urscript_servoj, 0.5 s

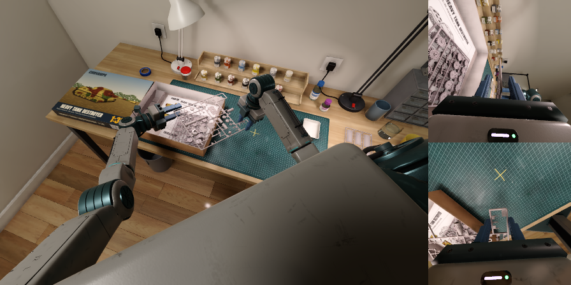R joints 12 25 94 34 -102 86, 532 -380 140, 5 16 -99, -99 -13 -7, 39. L joints 41 -14 29 78 -67 -21, 699 -148 172, 14 -98 -15, -4 -15 99, 40. Torso joints 882. Camera 117 -33 828, 48 -23 -85, -44 -90 0
servoj([0.2043, 0.4333, 1.6371, 0.5981, -1.7725, 1.4971]) # right
rq_move(165) # right
servoj([0.7069, -0.2516, 0.5031, 1.3535, -1.1687, -0.3733]) # left
rq_move(163) # left
set_torso([0.882])

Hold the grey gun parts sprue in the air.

servoj([0.2038, 0.4342, 1.6374, 0.6009, -1.7713, 1.4976]) # right
rq_move(188) # right
servoj([0.7113, -0.2536, 0.4933, 1.3537, -1.1647, -0.3772]) # left
rq_move(255) # left
